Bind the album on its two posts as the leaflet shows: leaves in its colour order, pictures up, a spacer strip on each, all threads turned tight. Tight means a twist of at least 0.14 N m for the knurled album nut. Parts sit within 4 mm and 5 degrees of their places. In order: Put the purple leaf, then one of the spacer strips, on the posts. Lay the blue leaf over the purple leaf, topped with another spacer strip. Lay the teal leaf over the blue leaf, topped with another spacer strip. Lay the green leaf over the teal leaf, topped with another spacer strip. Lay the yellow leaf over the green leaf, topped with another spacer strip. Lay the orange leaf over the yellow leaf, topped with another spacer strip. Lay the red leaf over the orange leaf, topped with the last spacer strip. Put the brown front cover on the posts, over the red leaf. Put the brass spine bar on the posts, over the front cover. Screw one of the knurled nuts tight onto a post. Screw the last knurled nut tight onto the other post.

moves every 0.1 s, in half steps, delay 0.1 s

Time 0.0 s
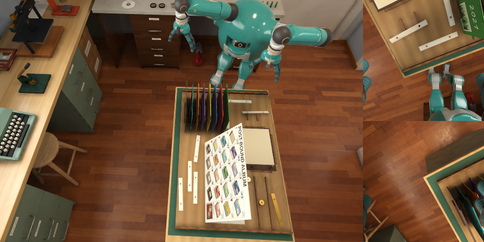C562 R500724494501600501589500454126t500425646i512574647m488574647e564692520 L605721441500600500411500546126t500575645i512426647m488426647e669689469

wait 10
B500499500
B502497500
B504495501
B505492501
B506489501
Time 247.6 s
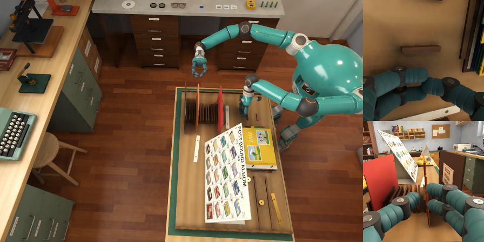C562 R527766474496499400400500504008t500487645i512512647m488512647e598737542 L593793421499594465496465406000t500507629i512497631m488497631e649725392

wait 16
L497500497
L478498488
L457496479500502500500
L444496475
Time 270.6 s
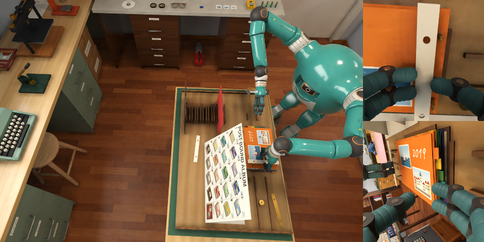C562 R614775414498551414504586550020t500481645i512518646m488518647e605698521 L610785342500600500498500400014t500516630i512485630m488485630e685724341

L499506483
L500508489
L501510496
L500510500
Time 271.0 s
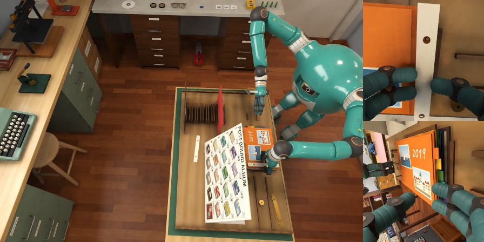C562 R614775414498551414504586550020t500481645i512518646m488518647e605698521 L610786339500600500498500400014t500516630i512485630m488485630e685725341

L500510500
hold
hold
L500500500
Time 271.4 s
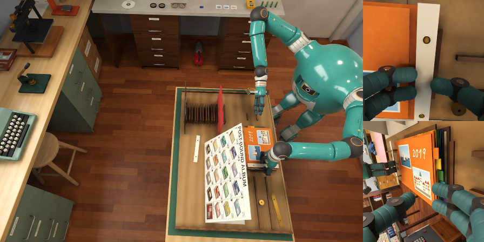C562 R614775414498551414504586550020t500481645i512518646m488518647e605698521 L610788339500600500498500400014t500516630i512485630m488485630e685726341

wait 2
L500504500
L500508500
L500512500
L500514500
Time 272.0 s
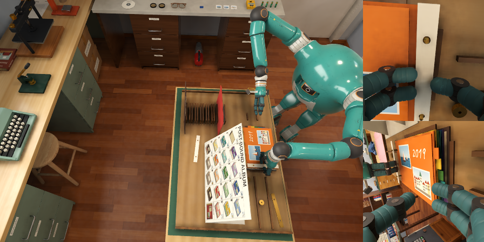C562 R614775414498551414504586550020t500481645i512518646m488518647e605698521 L610789339500600500498500400014t500516630i512485630m488485630e685727341

L500514500
L500512500t500497498i500502500
L500508500t500499499i500501500m500501500
Lt500501500i500499500m500499500
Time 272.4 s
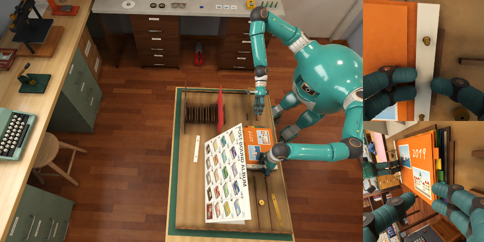C562 R614775414498551414504586550020t500481645i512518646m488518647e605698521 L610792339500600500498500400014t500516630i512485631m488485630e684728341

Lt500503500i500498500m500498500
Lt500503500i500497500m500497500
Lm500498500
hold
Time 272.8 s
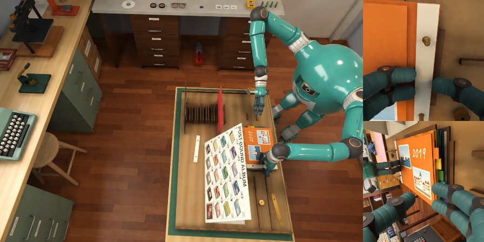C562 R614775414498551414504586550020t500481645i512518646m488518647e605698521 L610792339500600500498500400019t500519630i512483630m488483630e684728341

Li500498500
Li500498500
hold
Li500498500
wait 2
L504476501t500498499
L513450504t500496498i500502500m500502499
L534430510e535458489
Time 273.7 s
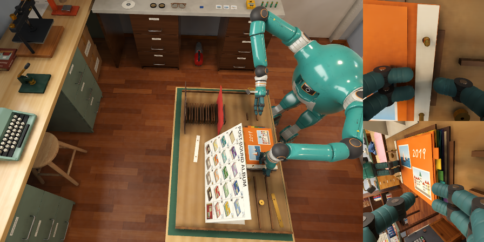C562 R614775414498551414504586550020t500481645i512518646m488518647e605698521 L611788339500600500498500400020t500519630i512481630m488483630e686725340

L554422515
L569418520501500499500t500501501i500499501m500499501
L574416523t500499500i500501500m500501500
L577414523t500501501i500501501m500500501
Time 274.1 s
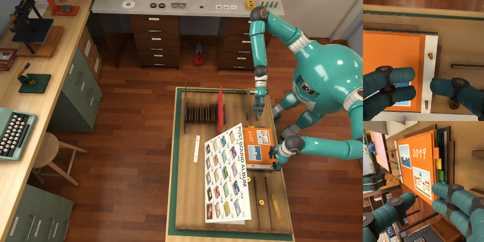C562 R614775414498550414504586550020t500481645i512518646m488518647e605698521 L623772342499600500498500400016t500516629i512482630m488484630e699716336

L577414523t500499500i500501500m500501500
L577414523t500501501m500500501
L577414523i500501500
L576416521
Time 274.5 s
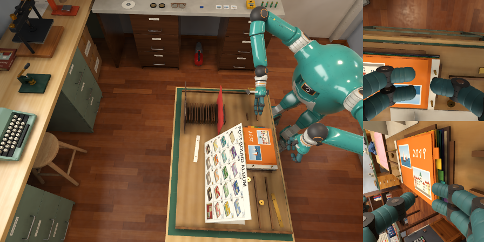C562 R614775414498550414504586550020t500481645i512518646m488518647e605698521 L639753347499600500498500400015t500516629i512483630m488485630e713710335

L571420520
L557436518e537478504
L540454513
L521476506
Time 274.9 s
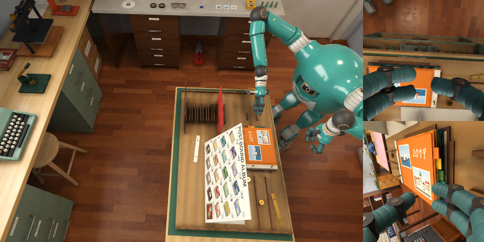C562 R614775414498550414504586550020t500481645i512518646m488518647e605698521 L653738351499600500498500400016t500517630i512484630m488484631e721706335

L507492501
hold
hold
hold
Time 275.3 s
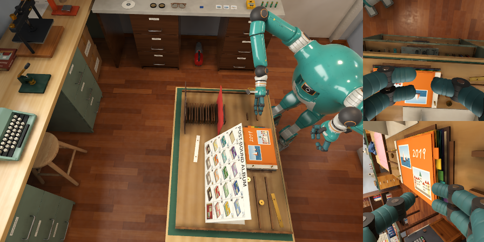C562 R614775414498551414504586550020t500481645i512518646m488518647e605698521 L655736352500600500498500400015t500517630i512484630m488484631e722706335

B499497500
B497492499
B494486498
B492480498
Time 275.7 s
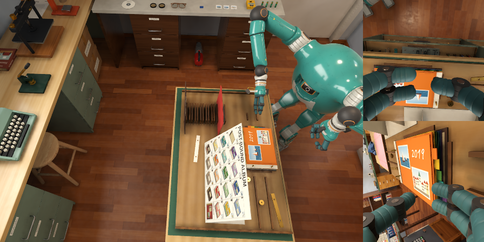C562 R614775417498551414504586551020t500481645i512518646m488518647e604698525 L654736355500600500497500400015t500517630i512484630m488484631e721706338

B490476498
B488472497
B487468497
B486466497
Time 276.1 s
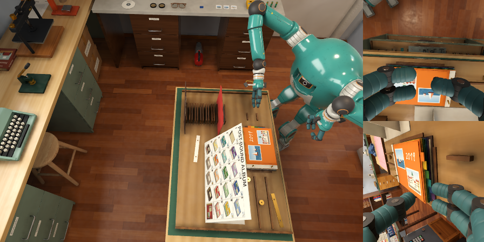C562 R612775431497551414505586550020t500481645i512518646m488518647e604698539 L652736368500600500497500400015t500517630i512484630m488484631e719706351

B485464497
B485464496
B486464496
B486466496
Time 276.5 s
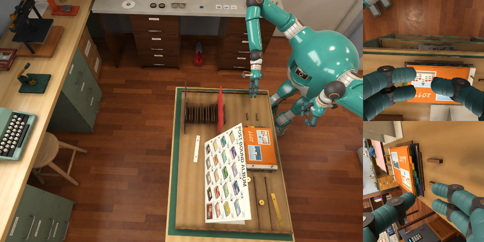C562 R610775449496550414505586550020t500481645i512518646m488518647e603698557 L650736386500600500496500400015t500517630i512484630m488484631e716706368

B487468497
B488471497
B489475498
B491479498
